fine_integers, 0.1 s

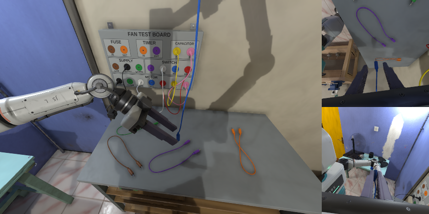R 387 -22 606, -16 89 -42, 98 18 -1, 11. L 399 -39 180, -13 -76 -63, 99 -9 -9, 49. Base. Head 0 40. Camera 155 0 504, 77 0 -64, 0 -100 0
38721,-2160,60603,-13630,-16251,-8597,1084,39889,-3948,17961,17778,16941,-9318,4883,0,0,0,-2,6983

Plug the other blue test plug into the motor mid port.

38706,-2166,60595,-13626,-16251,-8599,2,39785,-4948,17262,17776,16937,-9271,4883,7,-1,0,4,6981
